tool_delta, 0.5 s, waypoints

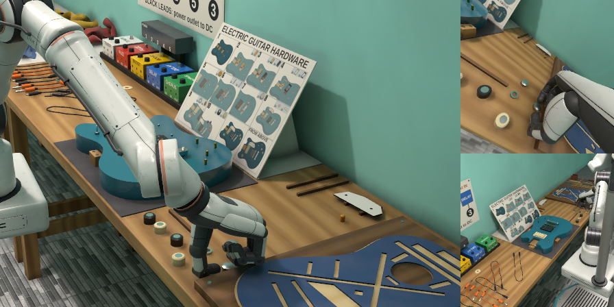R 14 722 1094, 4 100 2, 86 -4 52, 16, tips 24 40 154, 24 93 156, 9 62 105, -14 57 94, -31 56 85. Base. Camera 1520, 1 41 91, 100 -2 0

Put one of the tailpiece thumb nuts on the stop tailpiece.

R500500500500500500491t500504500i500493500m500500500r500500499l500500500 B500500500
